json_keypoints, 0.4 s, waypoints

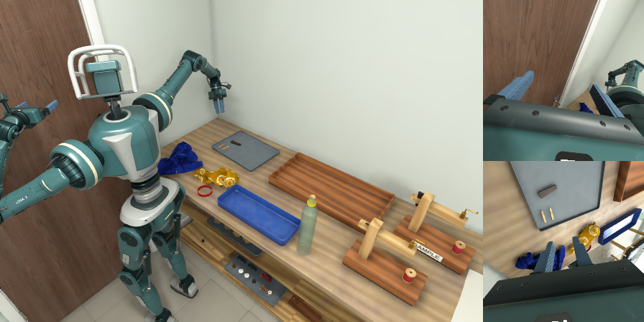R -28 -677 1053, -33 35 -87, -87 24 43, 35. L 303 103 1391, 41 -91 -7, -91 -41 6, 110. Base. Camera -857 754 1944, 35 -72 -61, -90 -43 -1
{"right": {"points": [11.9, -719.9, 1158.0, -4.2, -683.8, 1041.4, -52.2, -670.9, 1064.9]}, "left": {"points": [254.2, 212.4, 1399.1, 243.9, 76.4, 1394.8, 362.1, 129.7, 1386.8]}, "base": [0.0, 0.0, 0.000]}

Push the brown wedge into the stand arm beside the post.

{"right": {"points": [13.9, -717.3, 1101.4, -20.4, -705.5, 983.8, -55.9, -672.9, 1010.3]}, "left": {"points": [254.4, 212.5, 1399.0, 244.0, 76.5, 1394.7, 362.3, 129.9, 1386.7]}, "base": [-0.2, 0.0, 0.000]}
